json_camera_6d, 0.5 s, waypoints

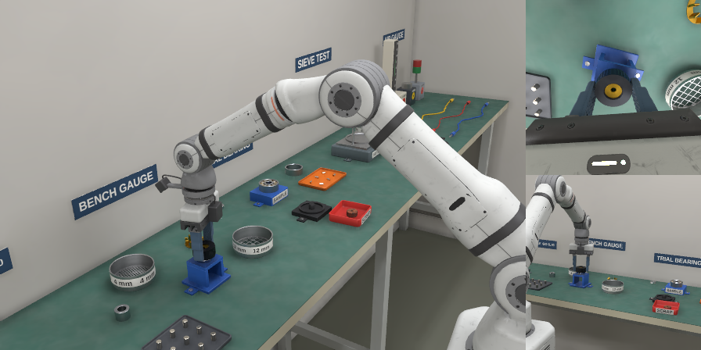R -131 163 1171, 3 92 38, 28 -37 89, 49. Camera 675, -3 -92 -38
{"arm": {"position": [-0.131, 0.163, 1.171], "rotation": [-0.961, -0.075, 0.267, 0.276, -0.374, 0.885], "gripper": 0.049}}

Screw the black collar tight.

{"arm": {"position": [-0.131, 0.163, 1.171], "rotation": [-0.958, -0.076, 0.277, 0.285, -0.366, 0.886], "gripper": 0.064}}
